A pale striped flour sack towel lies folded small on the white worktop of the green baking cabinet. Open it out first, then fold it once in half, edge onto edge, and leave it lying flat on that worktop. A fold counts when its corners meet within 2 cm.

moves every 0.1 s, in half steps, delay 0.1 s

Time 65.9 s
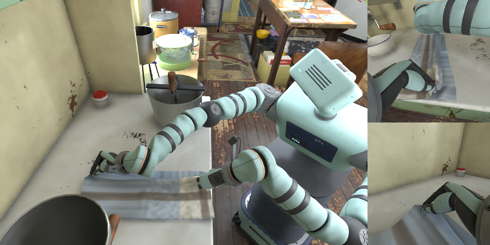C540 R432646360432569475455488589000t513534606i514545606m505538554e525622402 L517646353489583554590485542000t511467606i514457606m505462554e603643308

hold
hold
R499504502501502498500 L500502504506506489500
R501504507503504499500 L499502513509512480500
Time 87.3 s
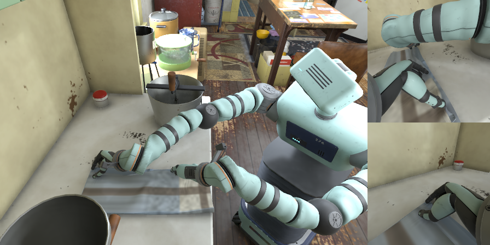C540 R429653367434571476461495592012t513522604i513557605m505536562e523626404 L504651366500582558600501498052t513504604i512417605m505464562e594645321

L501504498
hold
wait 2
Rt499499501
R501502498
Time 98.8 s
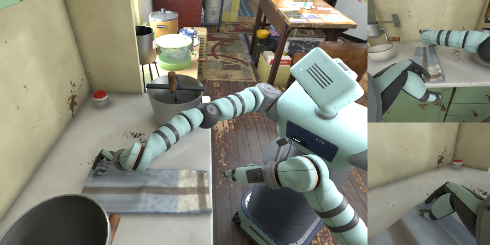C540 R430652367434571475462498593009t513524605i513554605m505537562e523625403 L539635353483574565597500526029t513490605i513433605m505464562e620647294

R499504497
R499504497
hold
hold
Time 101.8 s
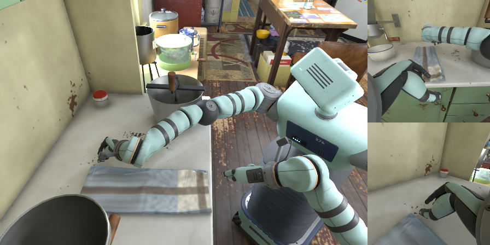C540 R432647378434575495476485596008t513524605i513555606m505536563e522622405 L539635353483574565597500526029t513490605i513433605m505464562e620647294

hold
hold
R501500498
hold
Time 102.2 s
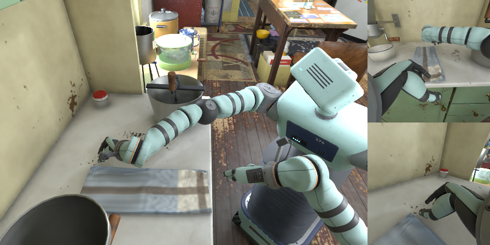C540 R432647378434575495476485596008t513524605i513554605m505536562e522622406 L539635353483574565597500526029t513490605i513433605m505464562e620647294

R507492488501498498500 L504496484500498500500t500505500i500494500
R516478470504492497500e506480501 L511486463498494499500t500511500i500488500
R525468459504488497500e505470503 L518480446496492498500t500512500i500487500
R529466456504486497500 L520478443495492497500
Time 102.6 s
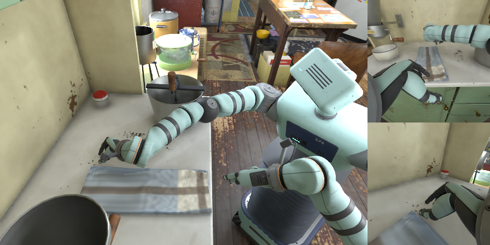C540 R435644374435576493472484595008t513524605i513554605m505536562e523620405 L540633348481575563596500529039t512496605i512425605m505464562e622646292

R531466456508486498500t500495500i500505500 L519478444495492497500
R538464452513484501500t500490500i500510500 L517478445496494498500
R545460447516482500500t500485500i500515500 L517478443496494498500
R549458445518482501500t500482500i500518500 L517478443494492499500e513480493
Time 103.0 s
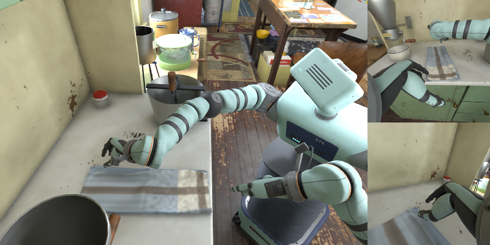C540 R444634363437577491459476588020t513516605i513563606m505536562e526612404 L545628334479578559594499535048t513502605i512419605m505464562e630640287

R555458446520480502500t500482500i500518500 L519480444494492499500
R561460451519478499500 L519480444495492497500
R568464455515474497500 L517478445495492497500
R573464458514472496500e506448526 L517480445495492497500
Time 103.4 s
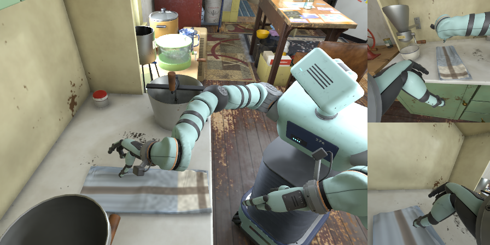C540 R456626353438578492447466577045t513500605i513580606m505536562e528607403 L549623323477580555592500540048t513502605i512419605m505464562e634637285

R576466462513474493500 L514486458
R579468468509474489500 L507494479
R581472474504474484500 L499500493
R582476479498476478500
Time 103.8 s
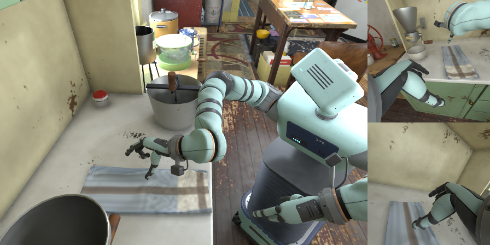C540 R474619346445582486430464561048t513498605i513581606m505536562e531596408 L551621317476582553591499542048t513502605i512419605m505464562e638634284

R584478480495478477500
R587476479494478474500 L501502498500498500500
R566482484495482479500
R530492491 L500500496
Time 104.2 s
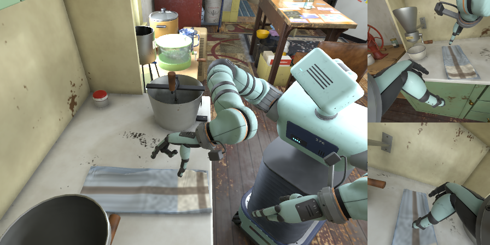C540 R493613342462589475415478549048t513498605i513581606m505536562e533588413 L551620317475582552590500543048t513502605i512419605m505464562e637634284

R505500496500498496500
hold
hold
L501502498
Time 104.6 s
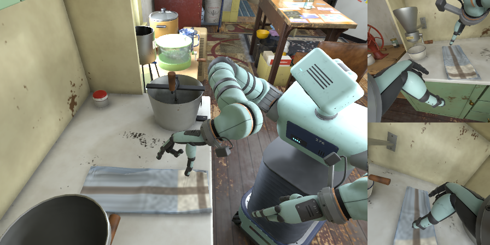C540 R495613342466590473414481547048t513498605i513581606m505536562e534587414 L551620317476582552590499543048t513502605i512419605m505464562e637634284

hold
R497500496
R497500496
R500500496
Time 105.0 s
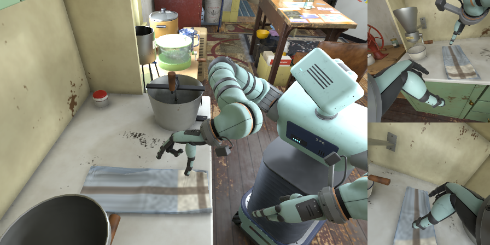C540 R495613342466590473414481547048t513498605i513581606m505536562e534587414 L551620317475582552590500543048t513502605i512419605m505464562e637634284

hold
hold
hold
hold
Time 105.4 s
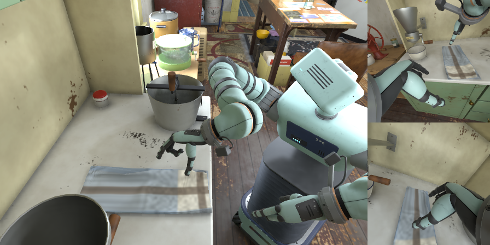C540 R495613342466590473414481547048t513498605i513581606m505536562e534587414 L551620317476582552590500543048t513502605i512419605m505464562e637634284

hold
hold
hold
hold
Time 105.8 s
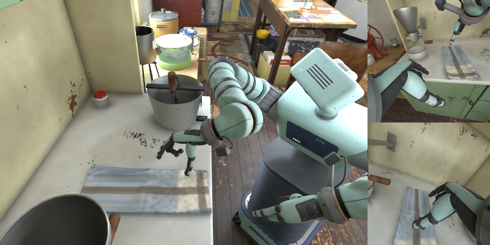C540 R495613342466590473414481547048t513498605i513581606m505536562e534587414 L551620317476582552590500543048t513502605i512419605m505464562e637634284

done
